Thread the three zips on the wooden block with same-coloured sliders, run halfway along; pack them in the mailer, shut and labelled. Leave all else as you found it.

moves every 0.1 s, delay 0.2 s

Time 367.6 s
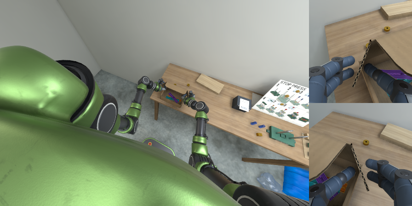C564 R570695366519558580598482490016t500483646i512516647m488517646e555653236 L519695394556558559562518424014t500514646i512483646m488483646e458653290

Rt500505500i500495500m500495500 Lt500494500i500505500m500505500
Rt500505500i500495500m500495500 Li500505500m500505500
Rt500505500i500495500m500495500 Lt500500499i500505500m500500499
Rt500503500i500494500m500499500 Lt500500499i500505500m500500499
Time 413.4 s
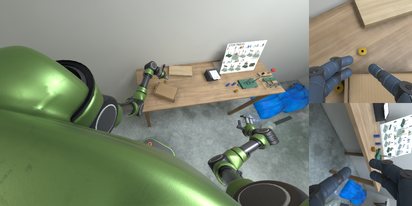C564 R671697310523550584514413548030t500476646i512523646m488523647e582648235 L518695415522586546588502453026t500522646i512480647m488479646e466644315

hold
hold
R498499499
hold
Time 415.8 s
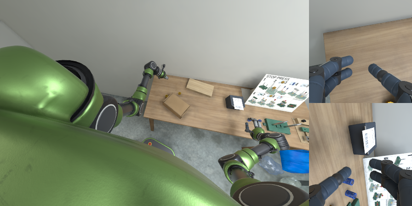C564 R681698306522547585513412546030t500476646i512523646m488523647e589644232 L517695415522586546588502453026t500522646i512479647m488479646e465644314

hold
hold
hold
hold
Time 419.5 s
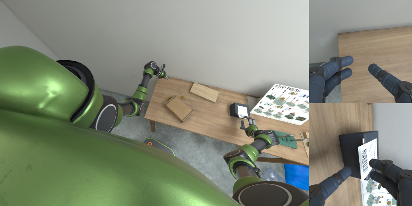C564 R684708314523547585512412545030t500476646i512523646m488523647e598639241 L518695416522586546588502453026t500522646i512479647m488479646e466644315

hold
hold
R499498500
hold
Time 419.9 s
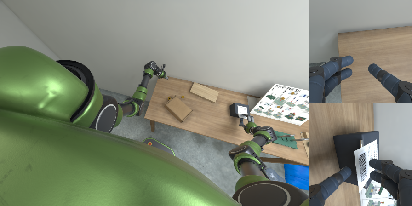C564 R685710319523547585512412545030t500476646i512523646m488523647e602635244 L518695415522586546588502453026t500522646i512479647m488479646e466644315

hold
Rt500506500i500496500m500495500
hold
Ri500496500m500495500
Rt500506500i500496500m500495500
Rt500506500i500496500m500495500
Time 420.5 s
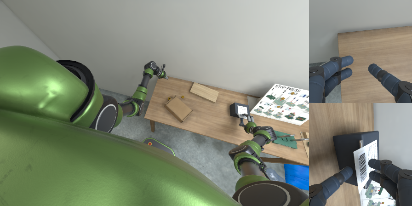C564 R685710319523547585512412545024t500479646i512521646m488520647e602635244 L518695415522586546588502453026t500522646i512479647m488479646e466644315

Ri500496500m500495500
Rt500506500i500495500m500495500
Rt500506500i500496500m500495500
Rt500506500i500495500m500495500
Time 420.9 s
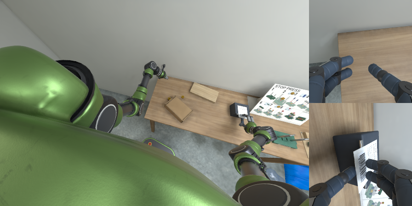C564 R685710319523547585512412545013t500486646i512516646m488515647e602635245 L518695415522586546588502453026t500522646i512479647m488479646e466644315

Rt500506500i500495500m500494500
Ri500495500m500494500
Ri500495500m500499499
Ri500499500m500497499
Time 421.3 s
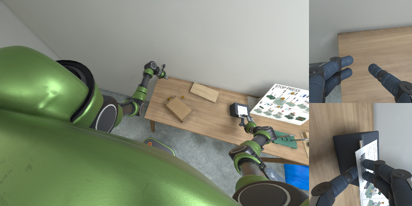C564 R685710319523547585512412545002t500492646i512511646m488510647e602635244 L518695415522586546588502453026t500522646i512479647m488479646e466644315

Rt500506497i500498499m500495498
Rt500509496i500496498m500492497
Rt500510495i500493497m500491496
hold
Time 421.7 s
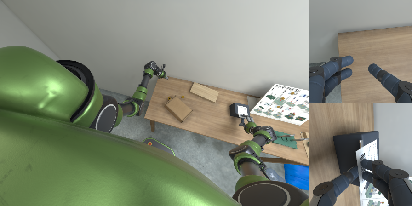C564 R685710319523547585512412545000t500493647i512510647m488510647e602635245 L518695416522586546588502453026t500522646i512479647m488479646e466644315

Rm500491496
hold
Rm500491497
hold
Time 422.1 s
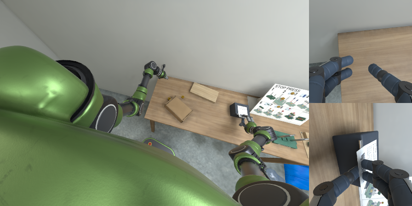C564 R686710319523547585512412545000t500494645i512509646m488509647e602635245 L518695416522586546588502453026t500522646i512479647m488479646e466644315

hold
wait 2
R498499498
R498499495
R497498491
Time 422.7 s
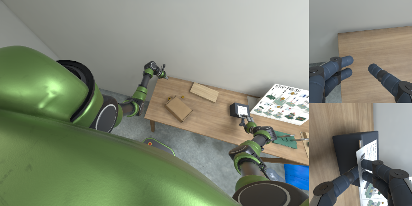C564 R686710319523547585512412545000t500494645i512509646m488509647e602635245 L518695415522586546588502453026t500522646i512479647m488479646e466644315

R495498487
R494497482
R493495479
R493493477t500507497i500492496m500489495
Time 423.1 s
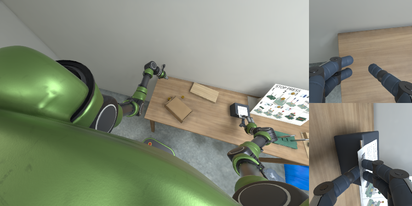C564 R685709316523547585512412545000t500495645i512510647m488510648e600637243 L517695415522586546588502453026t500522646i512479647m488479646e465644314

R493492474
R491491470t500505498
R490488465
R489483461
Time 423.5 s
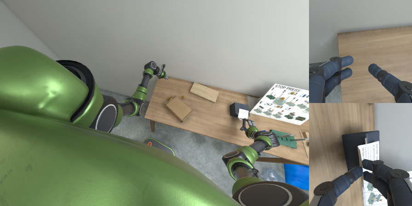C564 R683707309523547585512412545000t500496644i512510647m488509647e595641239 L518695416522586546588502453026t500522646i512479647m488479646e466644315

R488478458
R490479465
R493486478
hold
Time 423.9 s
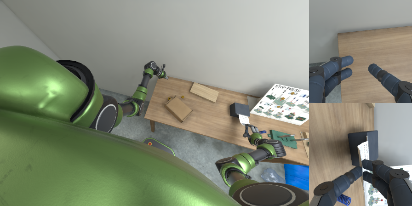C564 R679702296524547585512412546000t500496645i512509646m488508647e588646232 L518695416522586546588502453026t500522646i512479647m488479646e466644315

hold
hold
hold
R480491503499494500500 L500495493498501502500
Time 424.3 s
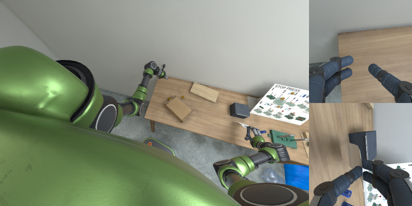C564 R678700293523547585512412545000t500496645i512509646m488508647e585648230 L518695416522586546588502453026t500522646i512479647m488479646e466644315

R461485508499488500500 L502493486495503504500
R445483516498484501500 L507494473492505506500
R440487521498484501500 L510499461490507508500
R438491525499485501500 L514503451488508509500
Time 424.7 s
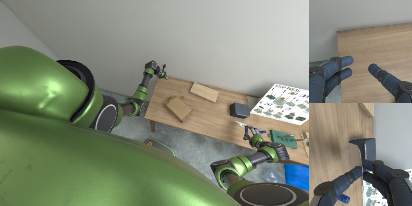C564 R671697294517548586509412547000t500496645i512509646m488508647e582649229 L518694413521588543587503451026t500522646i512479647m488479646e466644315

R438494526499486500500 L517505446487509510500
R438495526500486500500 L519504444486510510500
R438495526500486501500 L518503443485511510500
R438495526501486501500 L518501442485511510500
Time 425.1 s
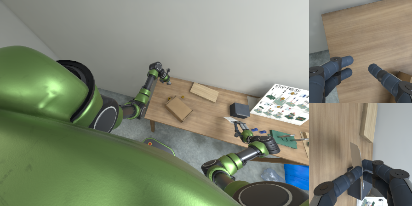C564 R653694301503550587502413550000t500496645i512509646m488508647e572652229 L523694399516594531582505444026t500522646i512479647m488479646e469645311

R437495525501486501500 L517501443485511509500
R437494524501486501500 L515502447487510508500
R437494524502486501500t500504499i500491496 L513503453488509507500
R437494523502486501500 L511504463491507505500
